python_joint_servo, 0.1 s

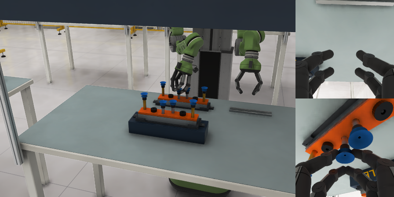R joints -29 -6 25 94 112 126 105, 488 -84 97, 34 -26 -91, 60 80 0, 20, tips 18 -17 146, 18 19 146, -18 6 146, -18 -3 146. L joints 10 -6 29 99 143 119 41, 542 260 147, 42 0 -91, 0 100 0, 40, tips 19 28 147, 18 -28 146, -18 -28 146, -18 28 146. Torso joints 820. Base. Camera 1905 266 726, -85 -31 -42, -33 94 -3
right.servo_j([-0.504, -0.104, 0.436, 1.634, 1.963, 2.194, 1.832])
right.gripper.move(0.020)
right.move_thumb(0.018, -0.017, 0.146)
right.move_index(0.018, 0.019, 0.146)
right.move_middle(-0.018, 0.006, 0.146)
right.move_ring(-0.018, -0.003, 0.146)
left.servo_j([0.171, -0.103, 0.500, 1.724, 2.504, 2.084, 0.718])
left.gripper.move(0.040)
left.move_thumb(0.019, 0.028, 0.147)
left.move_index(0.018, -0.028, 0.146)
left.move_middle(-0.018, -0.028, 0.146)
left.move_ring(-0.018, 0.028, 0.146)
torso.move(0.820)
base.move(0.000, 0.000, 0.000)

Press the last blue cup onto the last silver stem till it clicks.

right.servo_j([-0.504, -0.104, 0.434, 1.635, 1.964, 2.190, 1.836])
right.gripper.move(0.005)
right.move_thumb(0.018, 0.010, 0.132)
right.move_index(0.018, -0.020, 0.124)
right.move_middle(-0.018, -0.027, 0.119)
right.move_ring(-0.018, 0.031, 0.118)
left.move_index(0.018, -0.029, 0.147)
